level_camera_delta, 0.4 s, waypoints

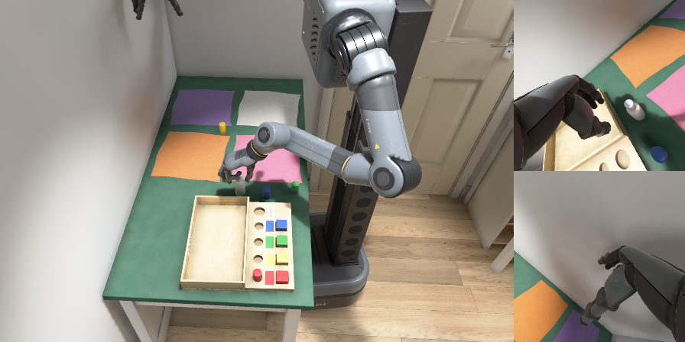R -288 524 1154, 0 100 0, -100 0 -10, 96, tips 17 -13 122, 29 106 123, 6 107 125, -18 107 121. L -57 914 852, 1 100 0, 100 -1 -7, 39, tips 17 -19 124, 26 -75 125, 6 -74 125, -13 -40 66. Base. Camera 1051, 0 72 69, 100 0 0

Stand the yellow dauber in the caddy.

R500500500 L468501646500504500502t500502500i500499500m500499500r500500500 B500500500
